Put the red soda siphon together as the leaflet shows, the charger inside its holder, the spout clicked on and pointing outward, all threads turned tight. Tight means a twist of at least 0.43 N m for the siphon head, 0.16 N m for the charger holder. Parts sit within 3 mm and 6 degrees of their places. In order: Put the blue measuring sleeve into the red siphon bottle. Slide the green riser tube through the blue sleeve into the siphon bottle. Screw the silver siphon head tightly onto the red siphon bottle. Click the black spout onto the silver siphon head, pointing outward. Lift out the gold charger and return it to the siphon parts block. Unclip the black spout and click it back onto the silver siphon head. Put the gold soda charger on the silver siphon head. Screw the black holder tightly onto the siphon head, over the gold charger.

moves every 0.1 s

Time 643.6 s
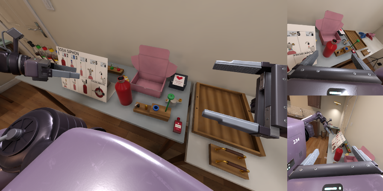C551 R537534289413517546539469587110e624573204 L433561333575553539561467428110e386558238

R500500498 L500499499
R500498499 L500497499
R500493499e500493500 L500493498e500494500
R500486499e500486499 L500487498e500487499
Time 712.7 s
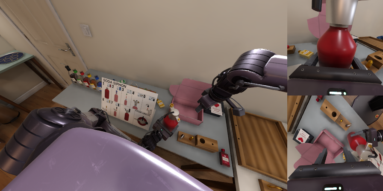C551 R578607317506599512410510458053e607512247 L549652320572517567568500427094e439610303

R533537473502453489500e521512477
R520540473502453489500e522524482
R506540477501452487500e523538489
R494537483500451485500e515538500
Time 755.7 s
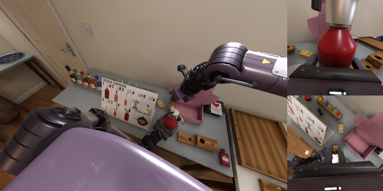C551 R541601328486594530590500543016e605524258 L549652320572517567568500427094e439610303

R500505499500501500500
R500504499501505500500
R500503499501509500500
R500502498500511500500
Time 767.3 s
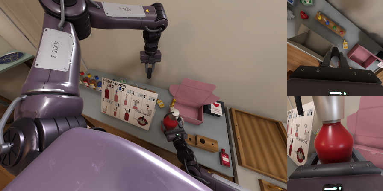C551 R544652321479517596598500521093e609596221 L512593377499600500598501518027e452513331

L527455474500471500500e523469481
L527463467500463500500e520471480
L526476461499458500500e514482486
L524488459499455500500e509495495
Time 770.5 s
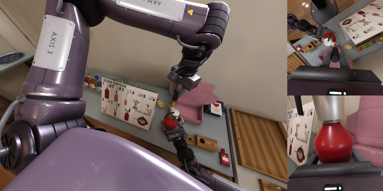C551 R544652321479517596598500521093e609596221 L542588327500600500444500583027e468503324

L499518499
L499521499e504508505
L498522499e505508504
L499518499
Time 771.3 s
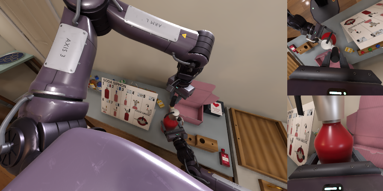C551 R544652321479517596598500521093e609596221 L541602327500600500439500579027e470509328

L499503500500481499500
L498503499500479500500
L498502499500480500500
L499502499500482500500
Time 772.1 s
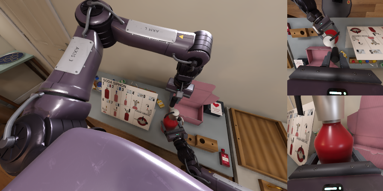C551 R544652321478518596597500523093e609596221 L542603327501600500410500545027e469520333

hold
L499502499500516500500e502497498
L499503499500533500500
L498503499500546500500e503491495
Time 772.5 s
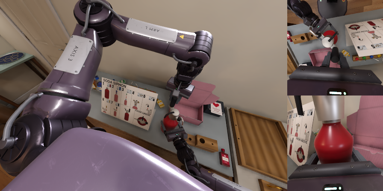C551 R544652321479517596598500521093e609596222 L542603327500600500423500564027e469518333

L499503499500553500500
L499503499500556500500
L499503499500556500500e504490494
L499503498500556500500
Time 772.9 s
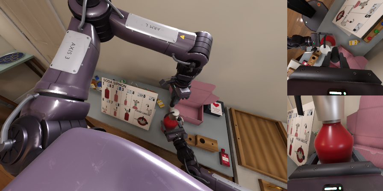C551 R544652321479517596598500521093e609596222 L542603327500600500492500600027e470513330

L499503498500556500500e505488492
L499503498500557500500
L499503497500557500500
L499503497500557500500
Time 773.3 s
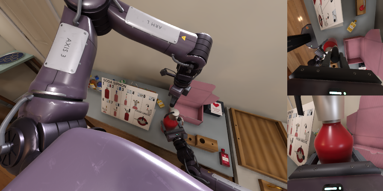C551 R544652321479517596598500521093e609596222 L542603327500600500568500573027e471508327

L498503497500557500500e506488490
L498503497500556500500
L498503497500556500500
L498503497500557500500e507489489
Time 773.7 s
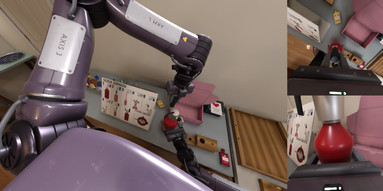C551 R544652321479517596598500521093e609596222 L542603327500600500600500499027e472503323

L498503498500557500500
L498503497500557500500
L498503498500557500500e505494493
L498503498500556500500e503499498
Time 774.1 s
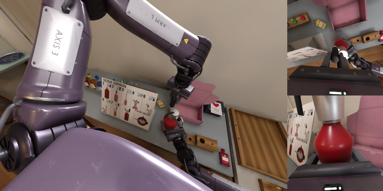C551 R544652321479517596598500521093e609596222 L542603327500600500566500425027e474498318

L497503498500556500500e501503502
L497503498500556500500e501502501
L497503498500557500500e501502502
L497503498500557500500e502501501
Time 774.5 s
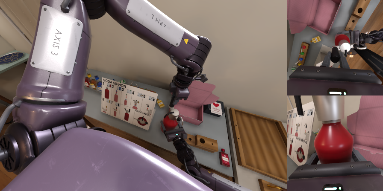C551 R544652321479517596598500522093e609596222 L542603327500600500499500400027e473498318

L497503498500556500500e501502501
L498503499500556500500e500504503
L498503499500556500500e501503502
L497503499500556500500e501502502
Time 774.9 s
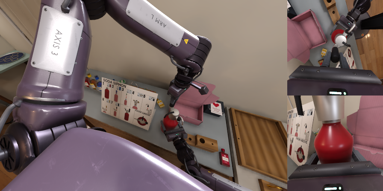C551 R544652321479517596598500522093e609596222 L542603327500600500419500441027e473498318

L497503499500557500500
L498502499500557500500
L498501499500554500500
L498501499500544500500
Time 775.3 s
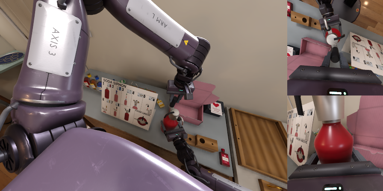C551 R544652321479517596598500522093e609596222 L542603327500600500402500520027e475495315

L498500499500533500500e508490485
L498500499500523500500e512486477
L498499499500516500500e513486475
L498499499500508500500
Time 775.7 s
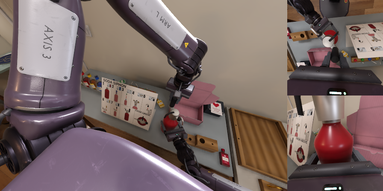C551 R544652321479517596598500522093e609596222 L542603327500600500416500554027e478489306

hold
hold
L498499499500500500512
hold
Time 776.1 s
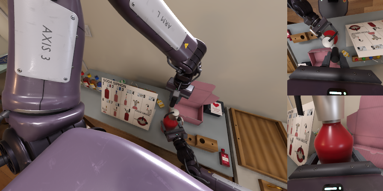C551 R544652321479517596598500522093e609596221 L542604327501600500417500556027e478489305

hold
hold
L499499500500498500500
L499499500500484500500
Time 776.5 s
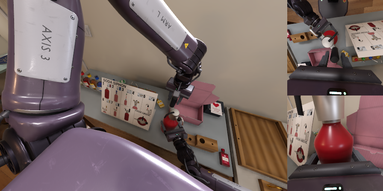C551 R544652321479517596598500521093e609596222 L541603327500600500416500555039e478489305

L499500499500467500500e498506508
L500500499500454500500e495510516
L500500499500447500500e489521532
L499499499500443499500e486529539
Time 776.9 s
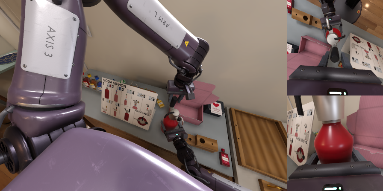C551 R544652321479517596598500521093e609596222 L542603327500600500400500494039e475494313

L497500500500442500500
L498499500500442500500
L499499498500443500500
L499499499500443500500
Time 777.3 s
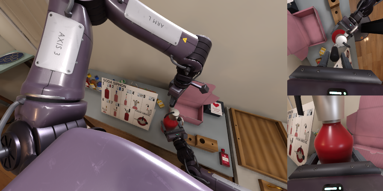C551 R544652321479517596598500521093e609596221 L542603327500600500433500426039e472502322

L499500499500442500500
L499500499500442500500
L499500499500442500500
L499499499500442500500e501508505
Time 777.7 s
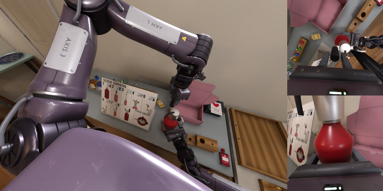C551 R544652321479517596598500521093e609596221 L541603327500600500525500403039e470509327

L499499499500442500500
L499499499501442500500
L499500499500442500500e501508504
L499500499500443500500e502501500
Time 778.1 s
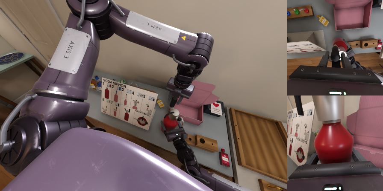C551 R544652321479517596598500521093e609596221 L542603326500600500585500448039e470512329

L498499499500443500500e502501500
L498499499500442500500e501500500
L498500499500442500500
L499500499500442500500e502503501
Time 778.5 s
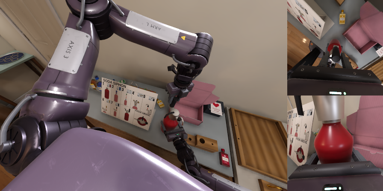C551 R544652321479517596598500521093e609596221 L541603327500600500591500542039e470513330

L499500499500442500500e502497497
L499499499500443500500
L499499499500442500500e501500500
L499499500500442500500e502500500
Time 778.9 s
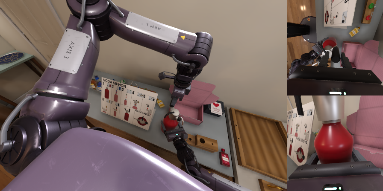C551 R544652321479517596598500521093e609596221 L541603327500600500536500593039e470512330

L499499499500442500500e502498499
L498500499500442500500e501502501
L498499499500444500500
L499500499500455500500
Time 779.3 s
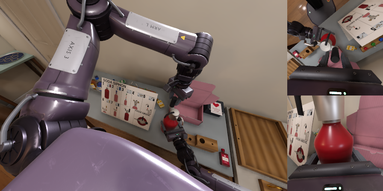C551 R544652321479517596598500521093e609596222 L541603327500600500443500582039e469514330

L499500499500466500500e501506503
L499499499500472499500
L499499499500474499462e500523510
L498500499500482500500e501529512
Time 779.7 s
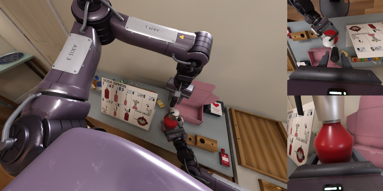C551 R544652321479517596598500521093e609596221 L542603327501600500415500552039e469519333

L498500500
L499499499500499500500
hold
hold
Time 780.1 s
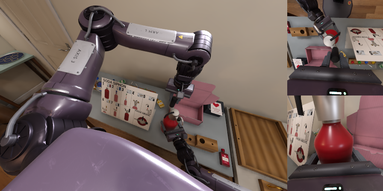C551 R544652321479517596598500522093e609596221 L542604326500600500409500542027e469523334

hold
hold
L499499499500517500500e502486494
L499499499500534500500e502479491
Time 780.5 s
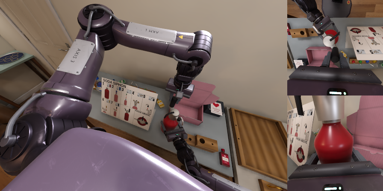C551 R544652321479517596598500522093e609596221 L542604326500600500414500551027e469520333

L498499499500545500500
L498499499500552500500e502489494
L498499499500555500500
L499499499500555500500
